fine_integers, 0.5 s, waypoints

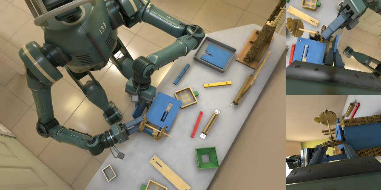R 451 -44 181, 19 98 -10, 9 -12 -99, 61. L 397 -8 215, 17 -39 -91, -91 -41 0, 6. Base. Camera 678 -85 1045, -34 14 -93, 62 78 -11
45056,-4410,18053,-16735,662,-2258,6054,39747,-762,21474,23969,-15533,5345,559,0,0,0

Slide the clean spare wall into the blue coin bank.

45088,-4429,16489,-17015,720,-2122,5436,39840,-782,15582,23969,-15527,5346,532,-17,20,1
